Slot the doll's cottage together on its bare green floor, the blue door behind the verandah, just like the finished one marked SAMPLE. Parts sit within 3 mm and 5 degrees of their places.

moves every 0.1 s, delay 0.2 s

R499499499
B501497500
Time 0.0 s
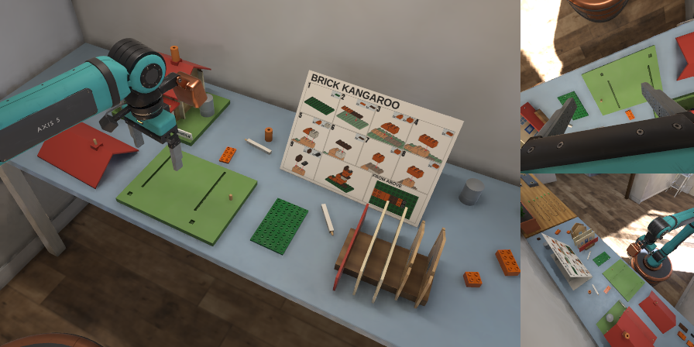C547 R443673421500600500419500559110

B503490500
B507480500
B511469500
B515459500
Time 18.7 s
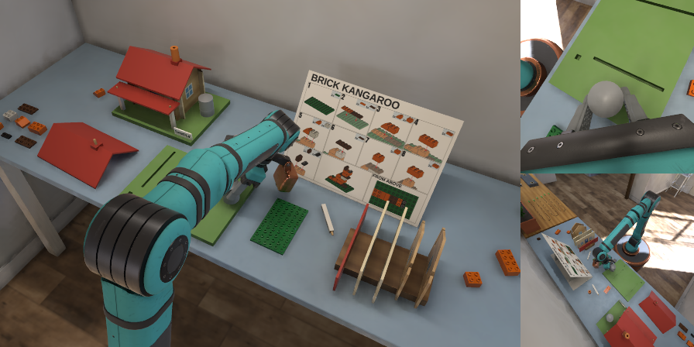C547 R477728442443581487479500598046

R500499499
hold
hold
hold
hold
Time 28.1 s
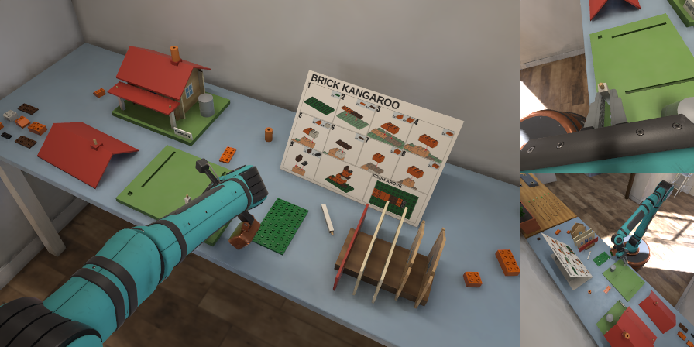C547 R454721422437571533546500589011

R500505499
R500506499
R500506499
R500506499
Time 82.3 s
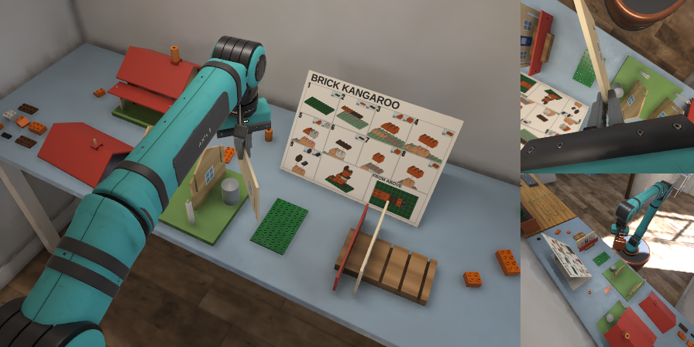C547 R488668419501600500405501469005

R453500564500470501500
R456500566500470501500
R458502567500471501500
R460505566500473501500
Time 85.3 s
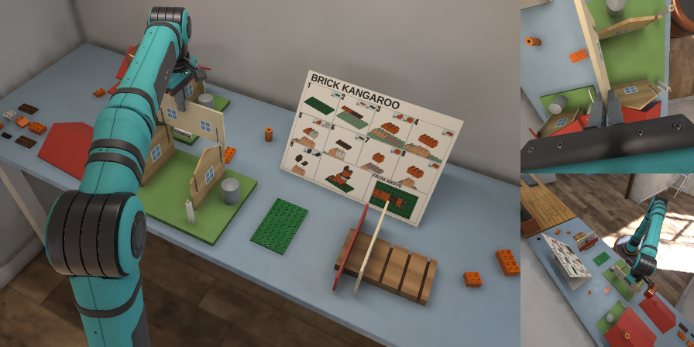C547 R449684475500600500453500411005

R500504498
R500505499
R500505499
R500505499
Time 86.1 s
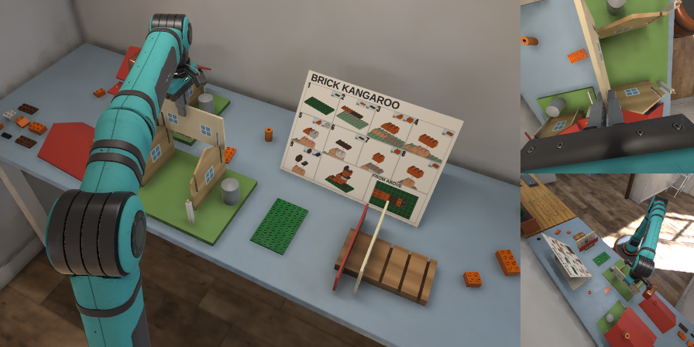C547 R449688475500600500453500411005

R500505499
R500505498
R500505498
R500505499
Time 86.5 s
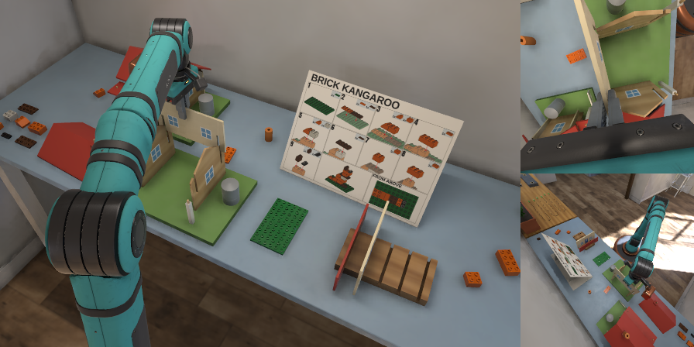C547 R449691475500600500453500411005

R500505499
R500505499
R501505498
R501505498
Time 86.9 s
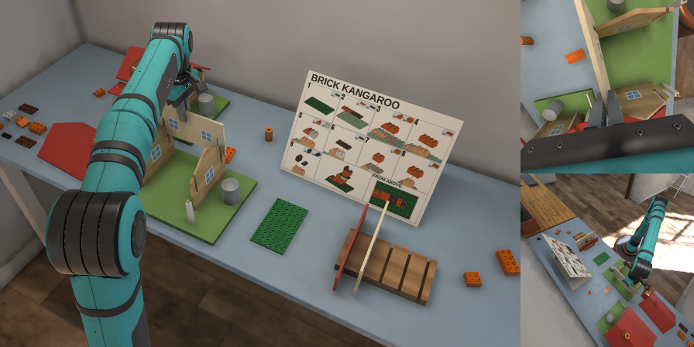C547 R449693475500600500453500411005

R501505498
R500505499
R500505499
R500505499
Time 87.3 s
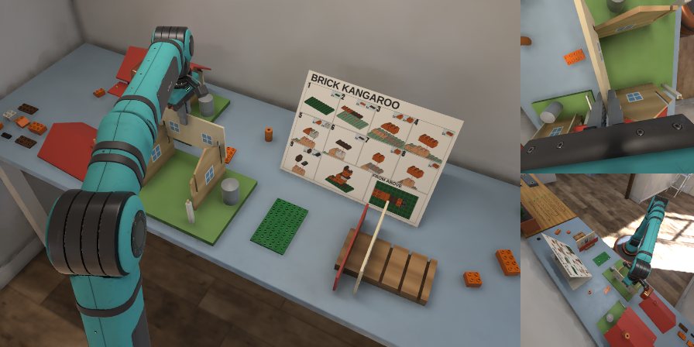C547 R449696475500600500453500411005

R500505499
R500505499
R500505498
R500505498
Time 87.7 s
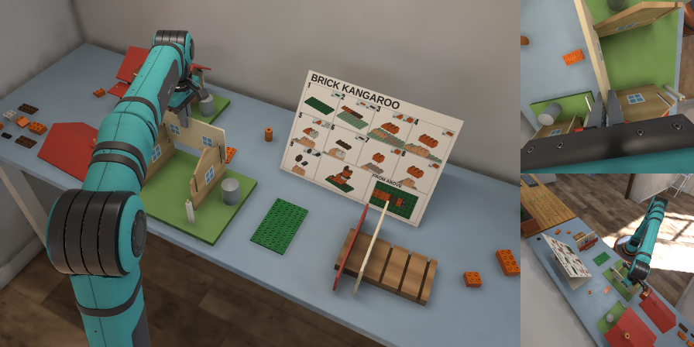C547 R449698475500600500453500411005

R500505498
R500505499
R500505499
R500504499
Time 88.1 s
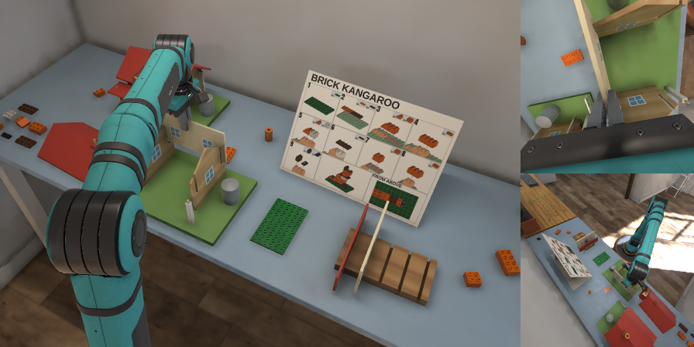C547 R449701475500600500453500411005

R500503499
R500502499
R500501499
R500501498
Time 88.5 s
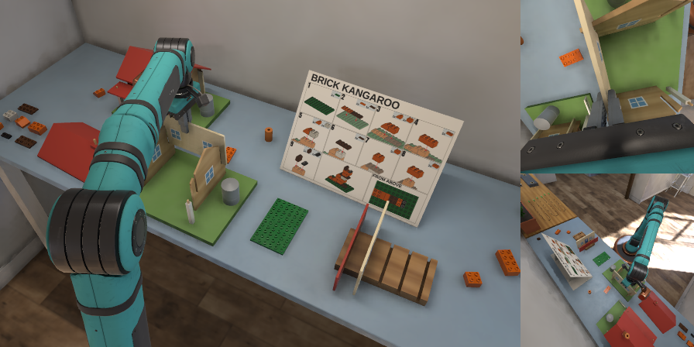C547 R449703475500600500453500411005

R501501498
R501501498
R501501499
hold
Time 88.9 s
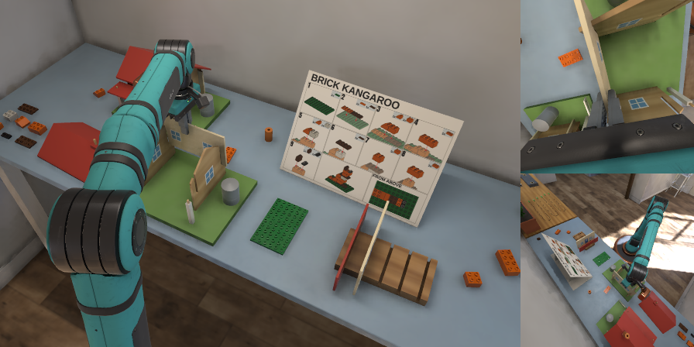C547 R449704475500600500453500411005

hold
hold
R500503499500500500508
R500508499
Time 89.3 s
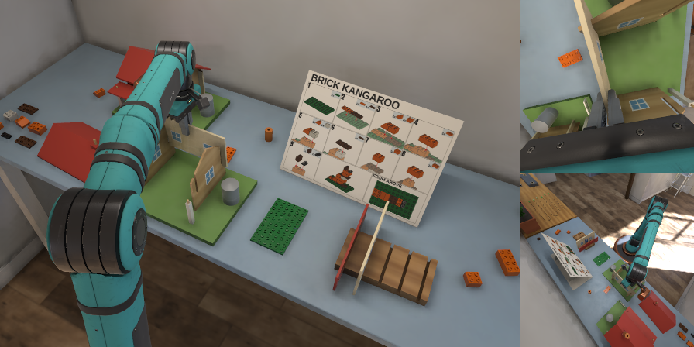C547 R449705475500600500453500411005

R500515499
R499518498
R499520498
R500520498
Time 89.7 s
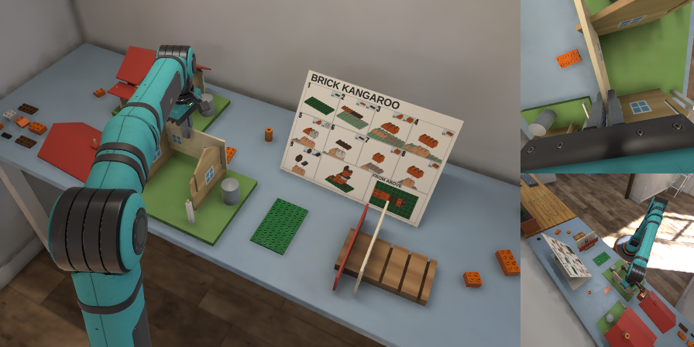C547 R449709476500600500453500412006

R500516499
R500511499500500500510
R500505499501500500505
hold
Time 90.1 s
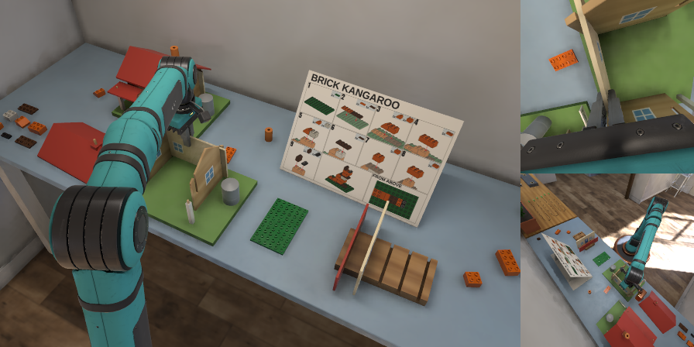C547 R449716475500600500453500411007

hold
hold
hold
hold
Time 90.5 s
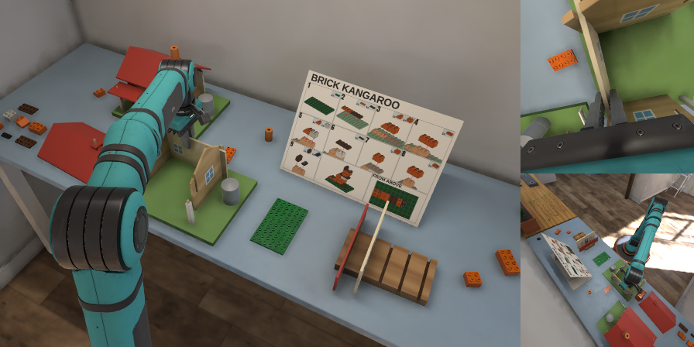C547 R449717475500600500453501412011

R500492499500500500511
R500484499
R500470499
R502459497500500500506
R509453492500501500500
R520453486500503500500
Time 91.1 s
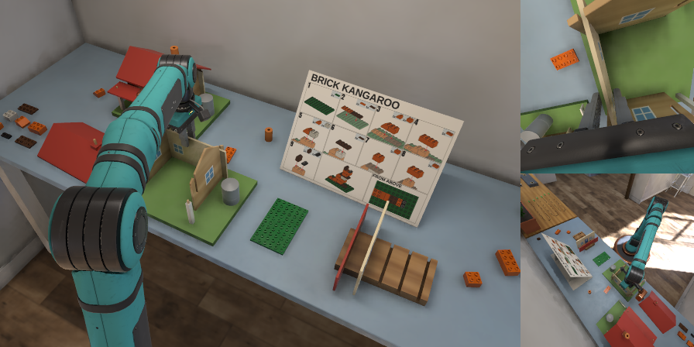C547 R448713475500600500453500411022

R537459475500508500500
R551466466500514500500
R560474459500520500500
R564481457500524500500
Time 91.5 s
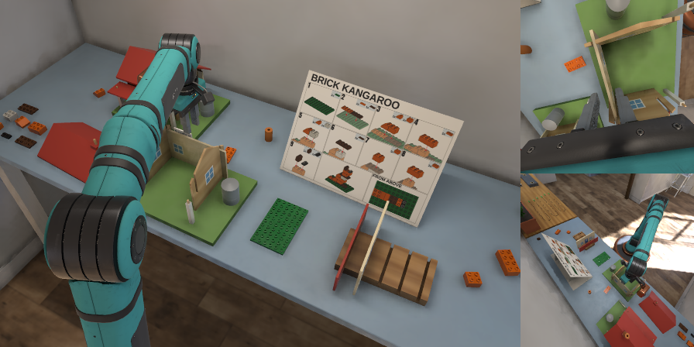C547 R455697471500600500450501413028

R565487457500527500500
R566490456500528500500
R567493455500529499500
R567495455500529499500
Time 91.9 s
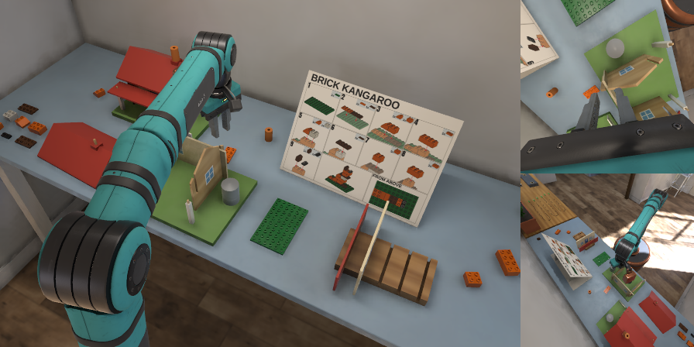C547 R477689457500600501428500430028

R567497455499529499500
R567498456499528500500
R567499455499528499500
R567500455500529499500
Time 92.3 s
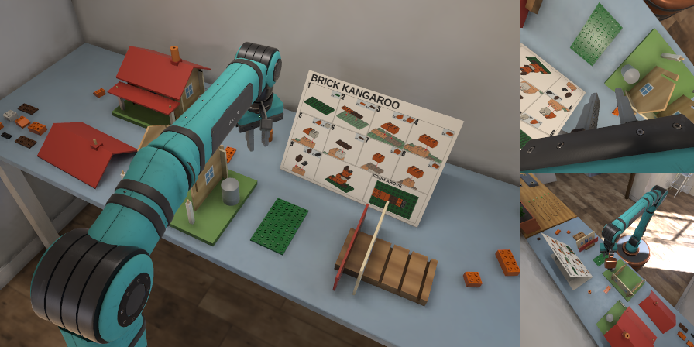C547 R501687442499600501408500460028

R567502455500529499500
R567503456500529499500
R567505456499528499500
R567507456499528499500
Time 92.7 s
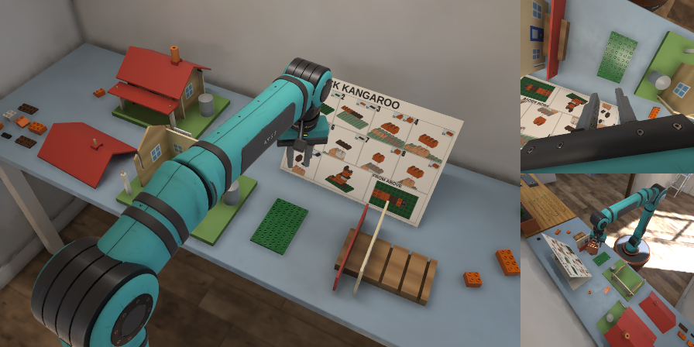C547 R525687426499600501400499495028

R565511457499525499500
R562514459499521499500
R554518464499515499500
R545522470499509499500
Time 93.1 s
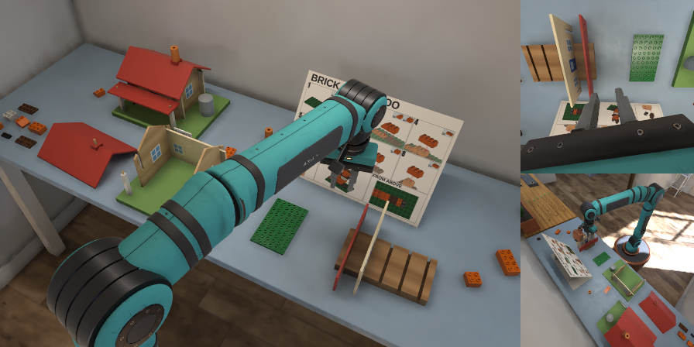C547 R549690411499600501404499529028

R531526480500505499500
R518526487
R508522495
R502515498
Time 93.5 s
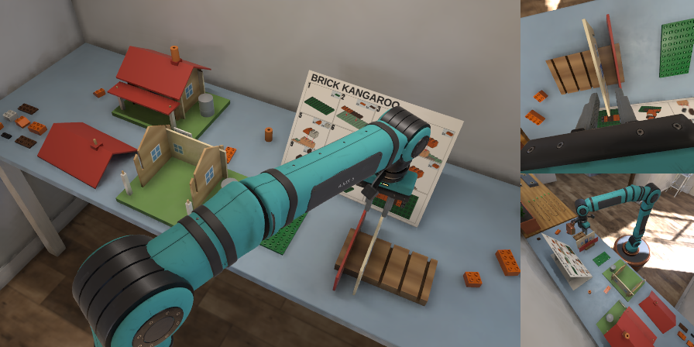C547 R566697400499600500410499543028

R500508500
hold
hold
hold
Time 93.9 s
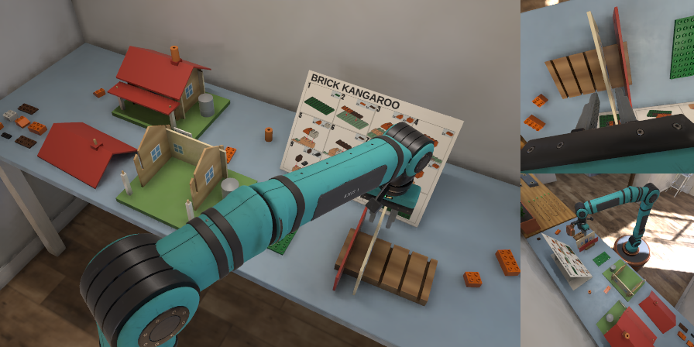C547 R569704399500600501410500543028

hold
hold
R498499500
R497499501
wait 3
R499503499
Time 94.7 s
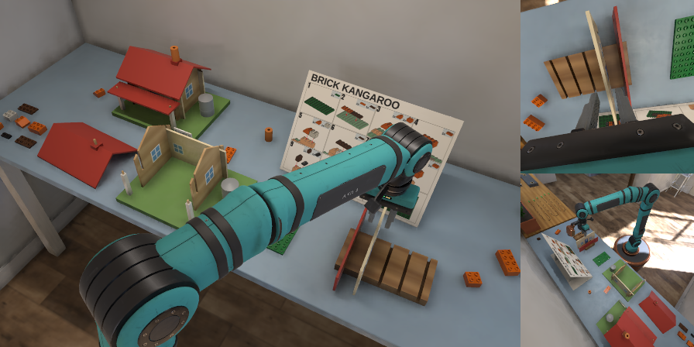C547 R568704399500600501410500543028

R500509499
R500519499
R500527500
R499529500
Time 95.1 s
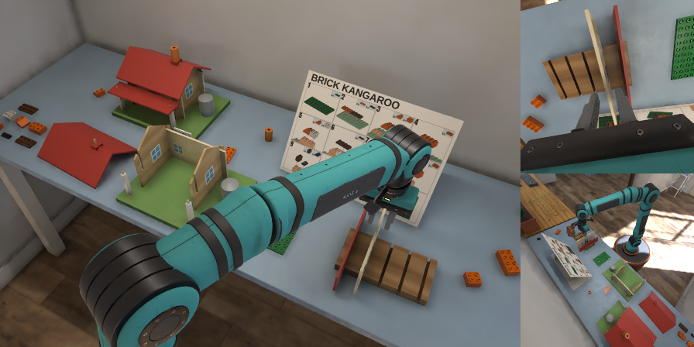C547 R568706399500600501410500543028

R499525500
R498518499
R499511499
R499505499
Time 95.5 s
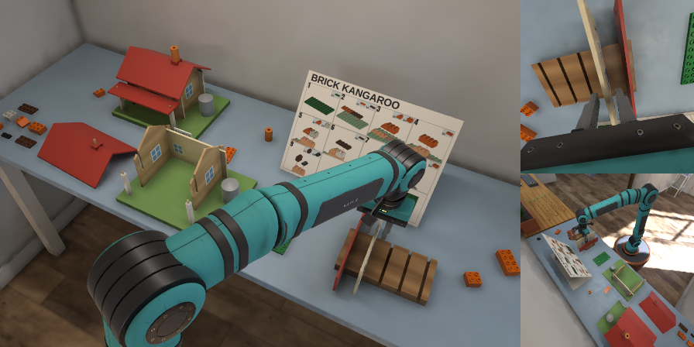C547 R569717399500600500410500543028

hold
hold
R499499500500500500472
hold
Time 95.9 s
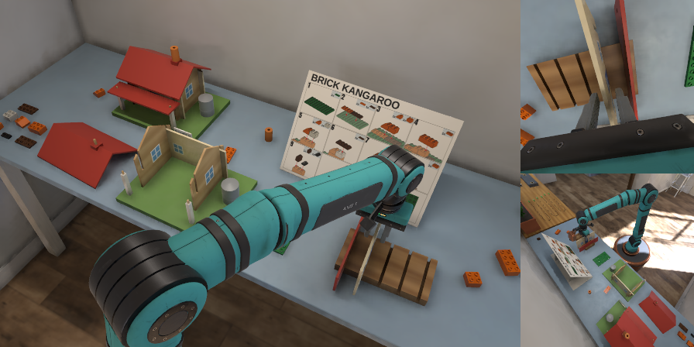C547 R568719399500600501410500543028

hold
hold
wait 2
R499493500
R499485500
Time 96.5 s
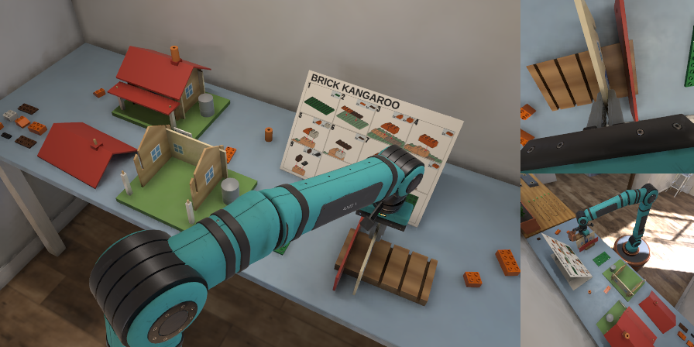C547 R568719399500600500410500543005

R499470500
R497458500
R488446504
R476441508
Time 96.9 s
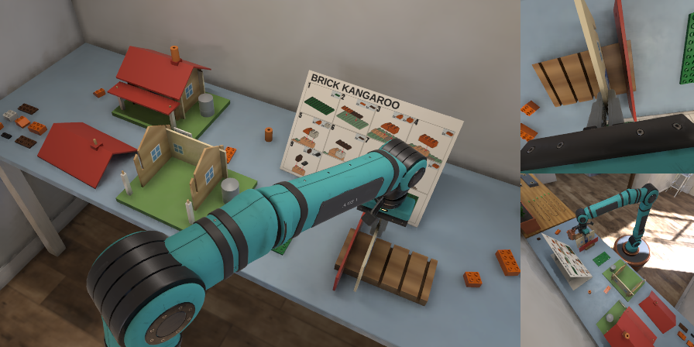C547 R568713399500600500410500543005

R462440513
R452443517
R444448520
R439454523500499501500
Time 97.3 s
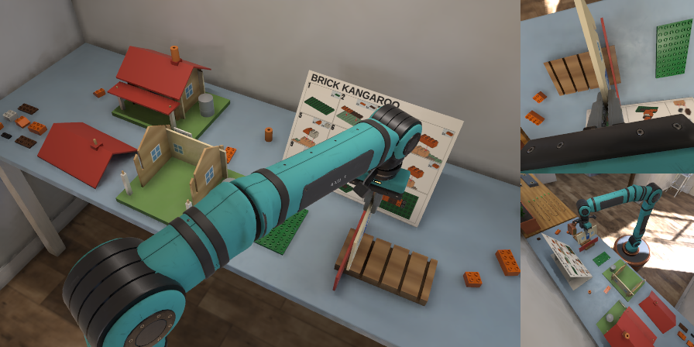C547 R559693402500600500410500543005

R435462524500495501500
R431469525500489501500
R428477526500480500500
R427482527500473500500
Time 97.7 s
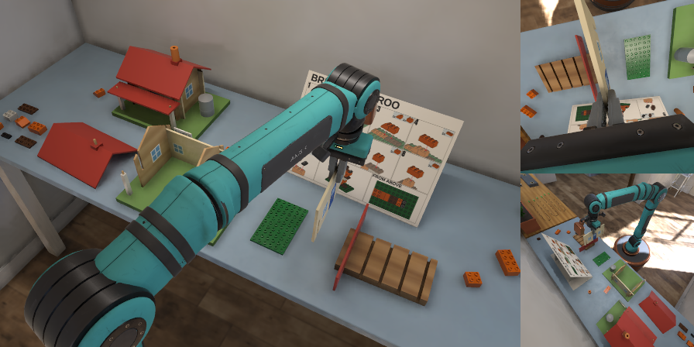C547 R538677410500600500408500540005

R426487527501467501500
R426490527501465501500
R425493527500464501500
R425495527500464501500
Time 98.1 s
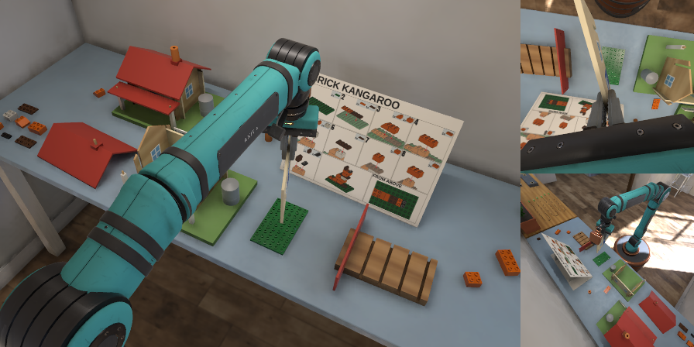C547 R512671420501600500400501507005

R425497528500464501500
R426498527500463501500
R425500527500463501500
R425501527500464501500
